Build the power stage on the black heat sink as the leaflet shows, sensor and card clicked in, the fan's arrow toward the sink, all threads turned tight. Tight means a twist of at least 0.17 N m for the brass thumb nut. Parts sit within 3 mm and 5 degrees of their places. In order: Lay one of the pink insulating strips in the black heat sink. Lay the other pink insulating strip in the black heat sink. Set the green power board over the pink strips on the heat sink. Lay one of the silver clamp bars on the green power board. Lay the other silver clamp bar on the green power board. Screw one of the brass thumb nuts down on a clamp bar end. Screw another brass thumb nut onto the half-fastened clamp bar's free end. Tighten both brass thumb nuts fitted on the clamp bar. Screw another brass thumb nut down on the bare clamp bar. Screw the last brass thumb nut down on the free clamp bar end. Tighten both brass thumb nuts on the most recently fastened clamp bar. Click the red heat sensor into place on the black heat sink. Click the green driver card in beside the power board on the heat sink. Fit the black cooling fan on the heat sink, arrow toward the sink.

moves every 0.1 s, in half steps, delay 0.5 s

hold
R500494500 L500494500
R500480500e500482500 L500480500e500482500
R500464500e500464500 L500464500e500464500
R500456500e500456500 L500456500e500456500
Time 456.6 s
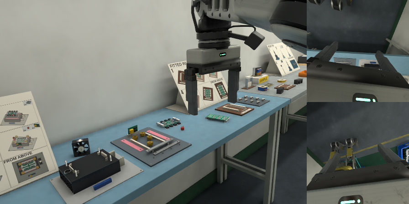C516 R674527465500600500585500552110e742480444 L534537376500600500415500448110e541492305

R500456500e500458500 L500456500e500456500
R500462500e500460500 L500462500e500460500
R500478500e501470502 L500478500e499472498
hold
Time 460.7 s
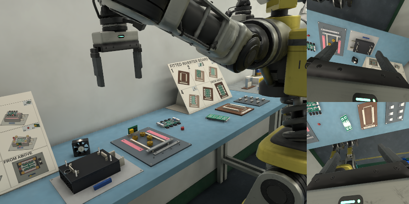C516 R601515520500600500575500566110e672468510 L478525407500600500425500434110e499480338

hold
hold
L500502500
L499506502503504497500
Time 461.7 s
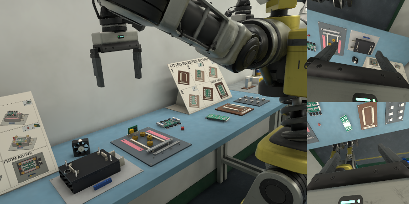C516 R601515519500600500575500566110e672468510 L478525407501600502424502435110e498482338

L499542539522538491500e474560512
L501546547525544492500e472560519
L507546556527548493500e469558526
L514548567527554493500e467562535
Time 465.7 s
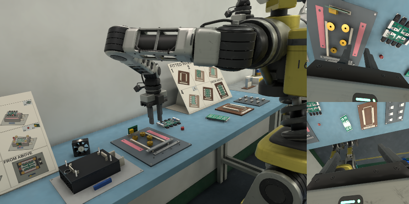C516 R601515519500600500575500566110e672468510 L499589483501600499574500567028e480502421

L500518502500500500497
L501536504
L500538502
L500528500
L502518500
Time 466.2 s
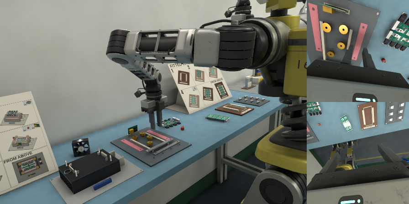C516 R601515519500600500575500566110e672468510 L499592483500600500574500567028e481503422

L500512502
hold
L500502500
hold
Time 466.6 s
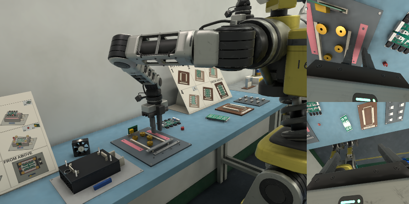C516 R601515519500600500575500566110e672468510 L499599483500600499574500567025e482507424

hold
L500500500500500502490
hold
hold
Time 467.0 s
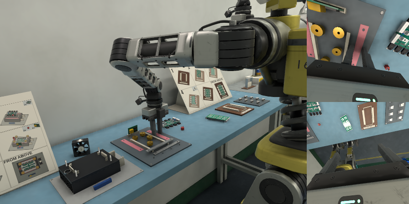C516 R601515519500600500575500566110e672468510 L499601483500600500574500567025e482509424

hold
L500496500
L500474498500500498493
L497448497500498500504
L482424484500484500500e486448468
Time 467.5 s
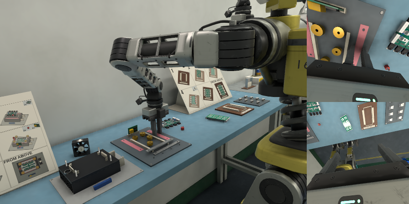C516 R601515519500600500575500566110e672468510 L499601483500600500574500567019e482508424

L465414465500466500500
L441432444500450500500
L420458425500440498500
L410480415498436499500e479486404
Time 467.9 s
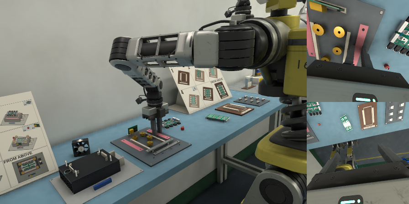C516 R601515519500600500575500566110e672468510 L499597483500600500574500567019e481505423

L409494413498436500500e486492409
L410500415500436500500e490514406
L408500415500436500500e495522411
L407502413498436500500e502514421
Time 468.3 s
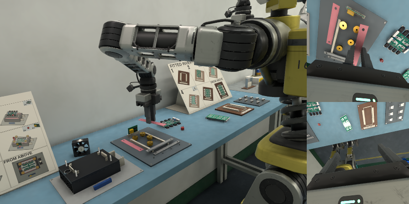C516 R601515519500600500575500566110e672468510 L489581474500600501552500586019e475496406

L407500413498436500500
L412502416498438500500
L417502421500442500500
L428506433500450502500
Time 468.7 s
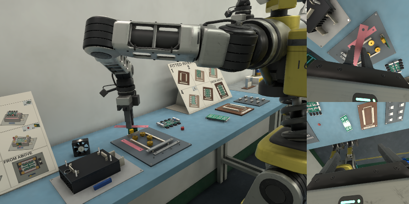C516 R601515519500600500575500566110e672468510 L469580455501600501505499600019e473498386

L442510446500458502500
L460518462498472500500
L476520477498484500500
L487514491500492502500
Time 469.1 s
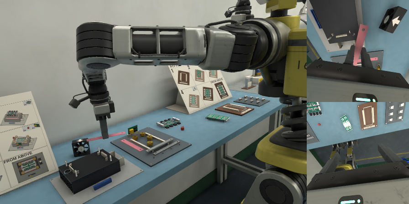C516 R601515519500600500575500566110e672468510 L449580436501600500458500591019e475501372

hold
hold
hold
L501504498500504500500
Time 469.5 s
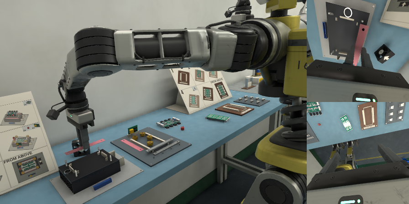C516 R601515519500600500575500566110e672468510 L438582426501600500435500576019e475502369

L503508497500506498500
L503512497
L500514500
L500518500
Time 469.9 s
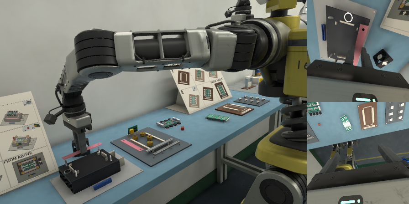C516 R601515519500600500575500566110e672468510 L437584425500600501433499574019e475503369

L500522500
L500528500
L500530500
L500524500
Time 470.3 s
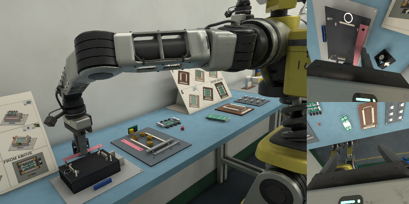C516 R601515519500600500575500566110e672468510 L437586424501600500435500576019e475504369

L500518498
L500516498
hold
hold
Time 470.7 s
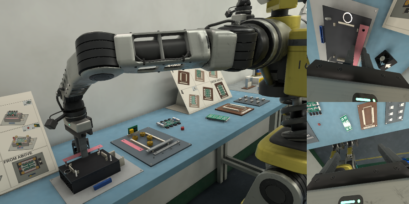C516 R601515519500600500575500566110e672468510 L437588424500600501435500576020e475505370

L500498498
L500484498
L500472500
L502474501
L500486502
hold
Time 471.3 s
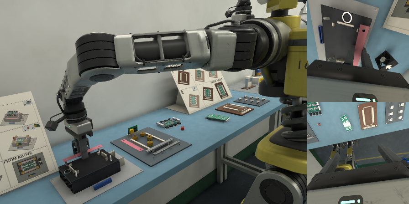C516 R601515519500600500575500566110e672468510 L437589424500600501435500576019e475505370

hold
hold
L508480506500504500500
L521464518500512500500
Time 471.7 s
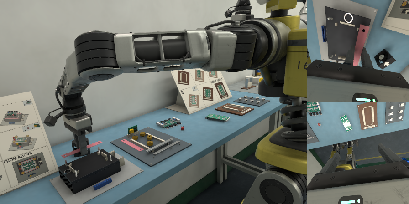C516 R601515519500600500575500566110e672468510 L437584424500600501435500576019e475504369

L547466542500530500500
L571478565500548500500
L584490577498558500500e491488539
L589496581500562500500e490486552
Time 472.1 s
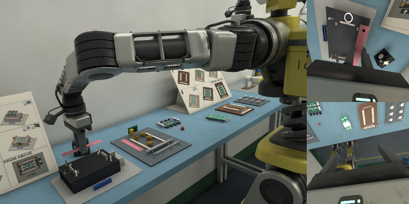C516 R601515519500600500575500566110e672468510 L438583425501600501436500577019e475503368

L590500583500562500500e491486564
L592500583500562498500
L592500583500562498500
L592500583501562498500
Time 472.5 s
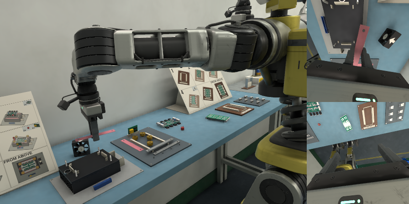C516 R601515519500600500575500566110e672468510 L449577435500600500458500591019e475502370

L592502583502562500500e506494587
L590506583500562500500e512498594
L584518577500558500500e518506592
L576534568502554500500
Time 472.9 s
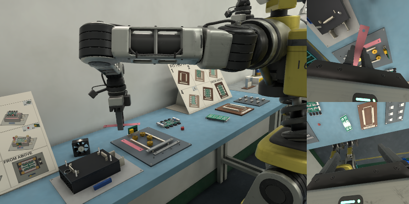C516 R601515519500600500575500566110e672468510 L472577456500600499511501599019e473499388

L555550551502548500500
L535556533500538500500
L516552517500522500500
L505544505
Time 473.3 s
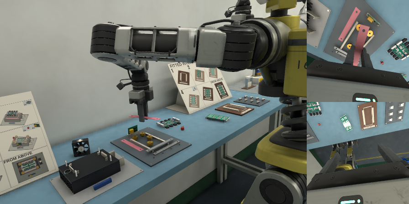C516 R601515519500600500575500566110e672467510 L492579473500600499555501584019e476499408

L500534500
L500528498
L500526500
L500526500502500500500
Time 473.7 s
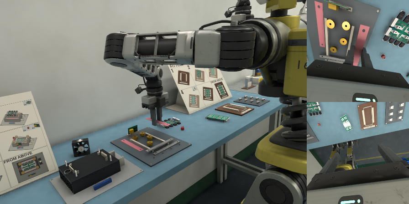C516 R601515519500600500575500566110e672468510 L500590482500600499576501565019e480506420

L500522500e503508505
L498516500
hold
hold
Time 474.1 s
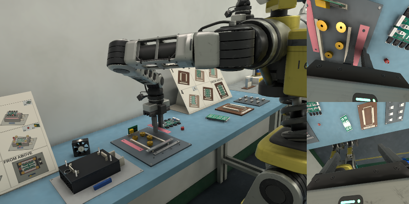C516 R601515519500600500575500566110e672468510 L500597482500600499576501565019e480510421

hold
L500500498500500500510
L500500498500500500509
L500500500
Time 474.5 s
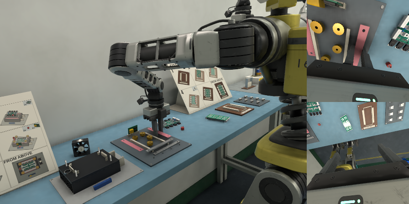C516 R601515519500600500575500566110e672467510 L500601482500600500576500565019e481512422

hold
L500496500
L500478500
L497458497
L475446483
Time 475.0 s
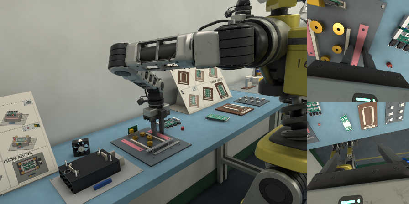C516 R601515519500600500575500566110e672467510 L500601481500600500576500565029e481512421

L453446466
Re500500498 L431462451e476472436
L416482440e479484431
L416496440e484496432
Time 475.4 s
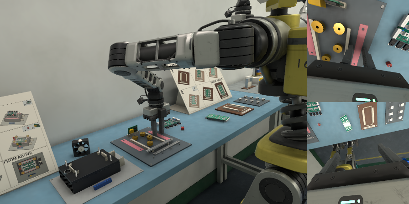C516 R601515519500600500575500566110e672467510 L500597481500600500576500565028e480509420

L421504445e489504445
L435514454e493506454
L450524465
L473530480498500500500
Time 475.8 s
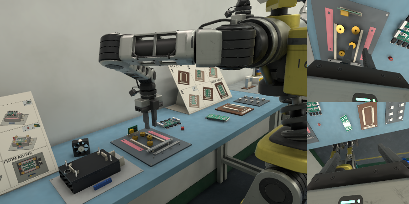C516 R601515519500600500575500566110e672467510 L488588473500600500576500565028e475504406

L490530494
L498518500
L500506500
hold
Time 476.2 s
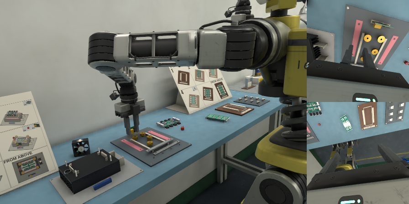C516 R601515519500600500575500566110e672468510 L473590462500600500576500565028e473505396

hold
L511512510500500500472
L520522516
L515524513
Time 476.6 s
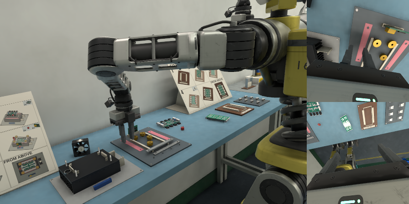C516 R601515519500600500575500566110e672468510 L470594460500600499576500565028e473507396

L503520503
L500516500
L500510500
L497506497
L492502494
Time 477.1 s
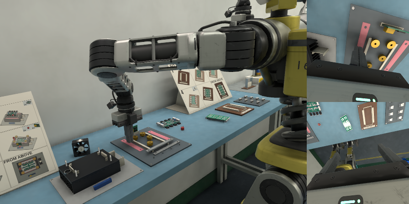C516 R601515519500600500575500566110e672468510 L473598462500600499576500565000e473509399

L489502490
L489502490
L489502490
L490500492
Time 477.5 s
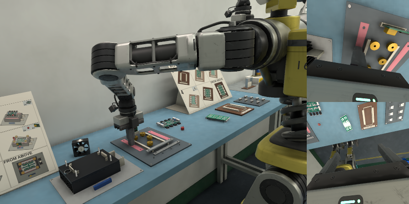C516 R601515519500600500575500566110e672468510 L473600462500600499576500565000e474510400

L495490495
L500476500
L503470503e499480496
L502474501
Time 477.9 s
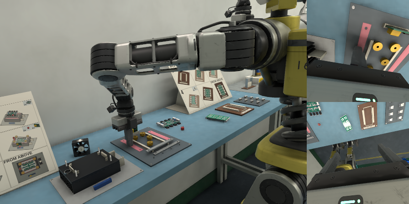C516 R601515519500600500575500566110e672468510 L471600461500600499576500565000e473510398

L500486500
hold
hold
L506510509502498500500
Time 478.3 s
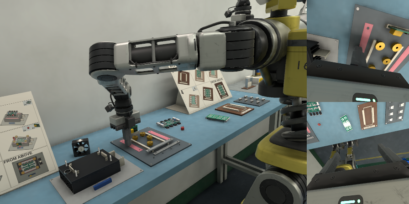C516 R601515519500600500575500566110e672467510 L470597460500600499576500565000e473508397

L512522514
L509524510
L503520503
L500516500
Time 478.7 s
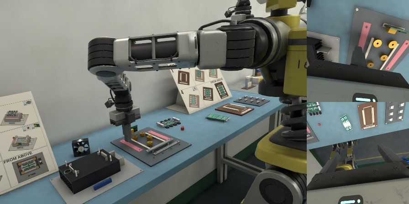C516 R601515519500600500575500566110e672467510 L470595460500600499576500565000e473507396

L500512498
L497506495
L492502492
L489502490
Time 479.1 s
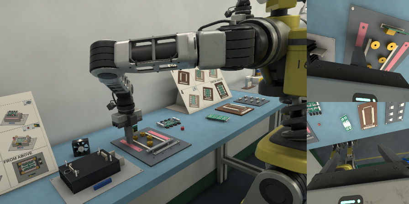C516 R601515519500600500575500566110e672467510 L472599462500600500576500565000e473510399

L489500490
L492490494
L498476499
L503470503
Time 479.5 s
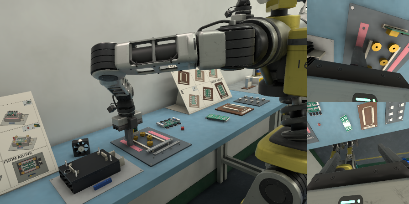C516 R601515519500600500575500566110e672467510 L471600462500600500576500565000e473510398

L502474501
L500486500
L500496500
hold
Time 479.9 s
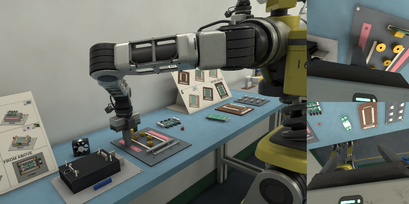C516 R601515519500600500575500566110e672467510 L469599460500600500576500565000e473509396

hold
L500500500500500500525
hold
hold
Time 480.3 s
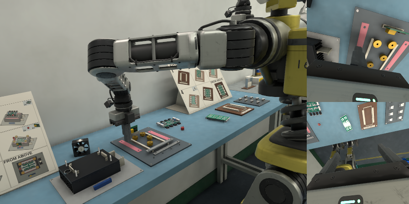C516 R601515519500600500575500566110e672467510 L470595460500600500576500565000e473508396

hold
L502506501
L508518506500498500500e501502514
L508524506
L503522503
